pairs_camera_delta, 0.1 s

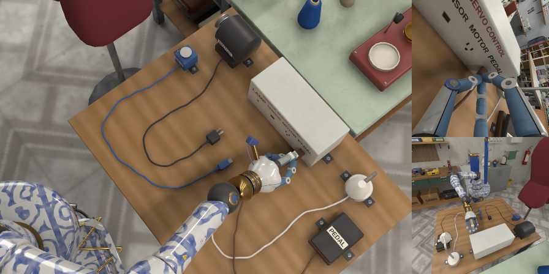R 215 56 1391, 70 -33 63, 71 43 -56, 1, tips 0 -5 145, 9 6 147, -8 7 146. Base. Camera 1397, 0 -32 -95

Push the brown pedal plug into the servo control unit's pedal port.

position x=+0 y=+0 z=+1 rotation rx=+0.0 ry=-0.1 rz=+0.0 grip=-1 thumb thumb_x=+0 thumb_y=-2 thumb_z=+0 index index_x=+1 index_y=+0 index_z=+0 middle middle_x=+0 middle_y=-3 middle_z=-1 | base forward=+0 left=+0 turn_left=+0.0
